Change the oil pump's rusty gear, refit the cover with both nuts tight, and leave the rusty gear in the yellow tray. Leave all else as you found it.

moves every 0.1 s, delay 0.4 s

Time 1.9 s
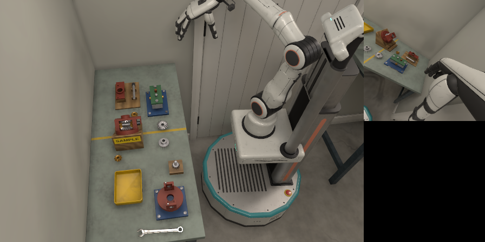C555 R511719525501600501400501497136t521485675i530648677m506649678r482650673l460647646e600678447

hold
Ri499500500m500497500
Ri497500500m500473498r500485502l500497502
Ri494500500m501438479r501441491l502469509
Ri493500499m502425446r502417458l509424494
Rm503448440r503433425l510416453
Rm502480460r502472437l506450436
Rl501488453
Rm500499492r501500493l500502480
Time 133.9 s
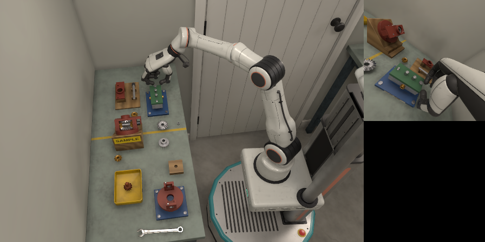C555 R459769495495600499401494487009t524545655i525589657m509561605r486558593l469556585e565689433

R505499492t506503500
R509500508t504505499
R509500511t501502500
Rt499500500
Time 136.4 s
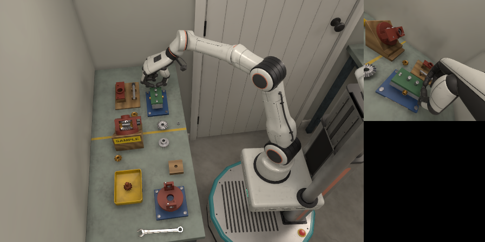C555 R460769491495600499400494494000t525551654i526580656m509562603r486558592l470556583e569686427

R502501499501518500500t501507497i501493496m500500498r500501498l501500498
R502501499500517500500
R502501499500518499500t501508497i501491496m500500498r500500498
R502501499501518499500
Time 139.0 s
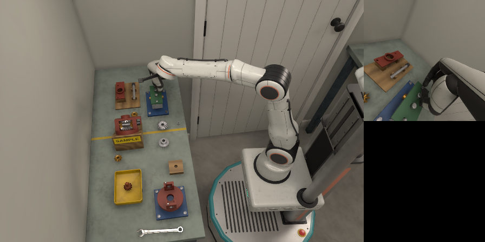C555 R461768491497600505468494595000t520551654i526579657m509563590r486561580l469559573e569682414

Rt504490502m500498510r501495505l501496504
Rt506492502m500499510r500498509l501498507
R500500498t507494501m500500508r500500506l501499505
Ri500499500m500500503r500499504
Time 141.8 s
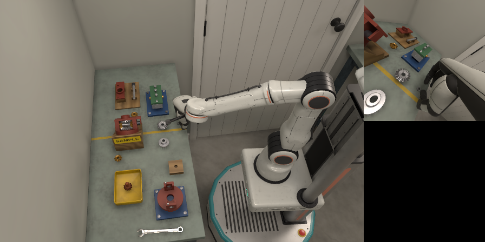C555 R491781448498600505470494595010t524545654i525589656m509562605r486557594l470556584e600677400

hold
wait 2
R498505500500495500500
R496511500500491500500
R498514500500493500500
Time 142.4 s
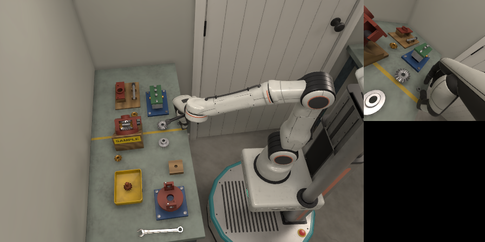C555 R491781448498600505470495595010t524545654i525589656m509562605r486557594l470556584e600677400

R499512500500496500500
R500507500
hold
hold
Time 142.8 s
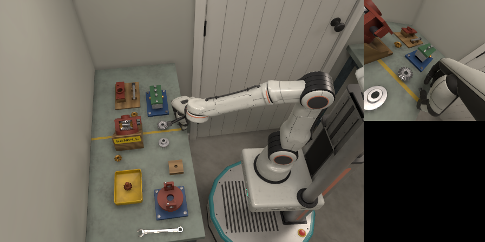C555 R489786448498600505462495592010t524545654i525589656m509562605r486557594l470556584e599677400

hold
Rt500501500i500498500
Rt500503500i500495500
Rt500504500
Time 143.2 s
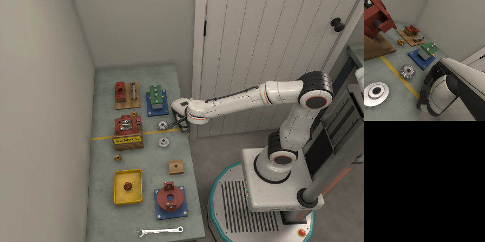C555 R489787448498600505460495592010t524545654i525589656m509562605r486557594l470556584e598677400

Ri501495500
Rt500503500i501495500
Rt500503500i501495500
Rt500503500i500495500
Rt500503500i500495500
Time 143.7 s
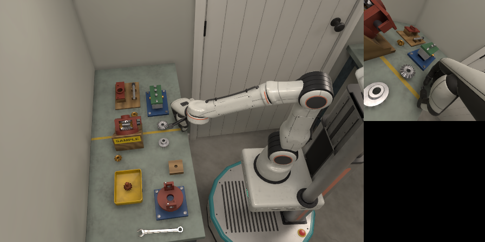C555 R489787448498600505461495592004t524548654i525584656m509562605r486557594l470556584e599677400

Rt500500499i500499499r500500499
Rt501503498i501497497m500500497r500500497l500500498
Rm500499495r500500496l500500496
Rt500504499i500497499m500500495r500500496
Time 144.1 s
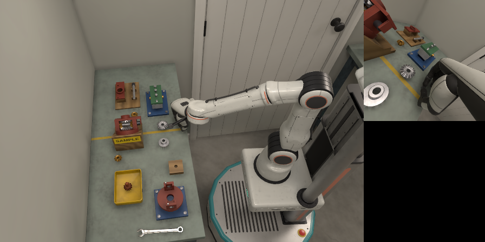C555 R489787448498600505461495592000t524550655i526579657m509562605r486557594l470556584e599677400

Ri500496499m500500495r500500496l501501496
R500499501t501505499m500500496r500500496l501501497
Rt501506498i501495498m500500496r500500496l501501497
Rt501507497i501494497m500500496r499501496l500501497
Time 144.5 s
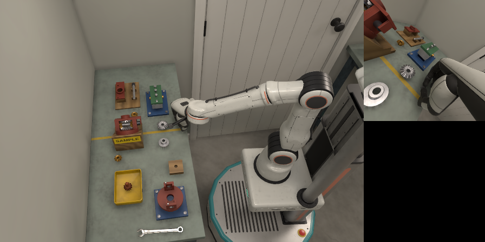C555 R489787448498600505461495592000t524551654i526579656m509562600r486557590l470556581e599677400

Rm500500496r499501496l500501497
R501499500m500500496r500501496l500501497
hold
R500498500m500501497r500502498l500501498
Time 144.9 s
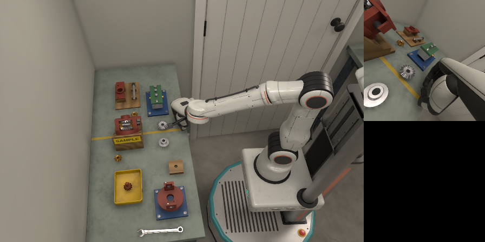C555 R489787448498600505461495592000t524551655i526578657m509562595r486557585l470557576e599677400

R500496500
R500494500
R500492500m500501499r499502498
R500492500
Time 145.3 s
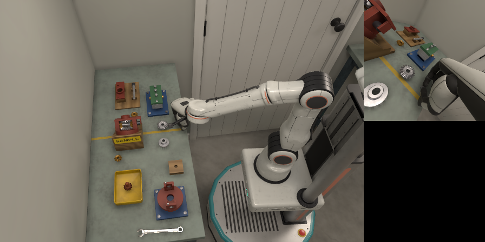C555 R489787448498600505461495592000t524551655i526578657m510563590r486559581l469559573e599677400

R500495500
R500498500
hold
hold
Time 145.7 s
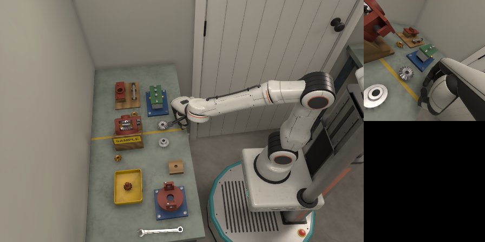C555 R489784448498600505461495592000t524551655i526578657m510564589r486561580l469559572e600677400

R498491502500496500500
R495481504500492500500
R491475508500486501500
R487473510500481501500
R485472512500478500500
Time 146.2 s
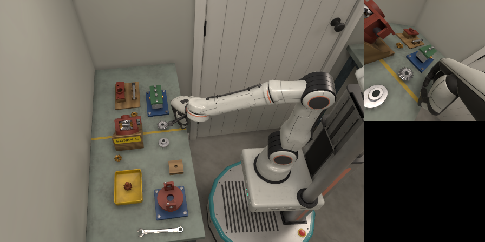C555 R489783448498600505460495591000t524551655i526578657m510564589r485561579l469559572e601677400

R485473512500478500500
R486477511499480501500
R487481511499480502500
R487486511500480502500
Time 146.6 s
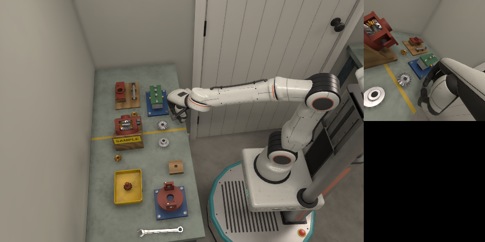C555 R484772452497600504440495580000t524551655i526578657m510564589r485561579l469559572e605677398

R486493511500481501500
R486499511500481501500
R486500511500481501500
R487500511499480501500
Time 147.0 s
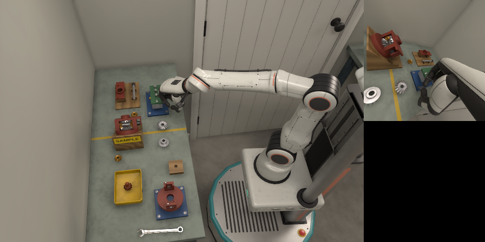C555 R478763457496600503418495557000t524551655i526578657m510564589r485561579l469559572e602677398

R486500512499479501500
R484500512499478502500
R484500511499479502500
R486501511499480501500
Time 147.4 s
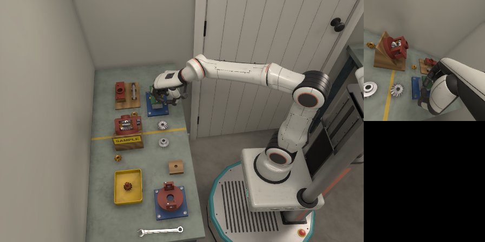C555 R472762461496600502405496531000t524551655i526578657m510564589r485561579l469559572e593677403

R491506508499486500500
R495510504499492500500
R499507500500497501500
R500502500
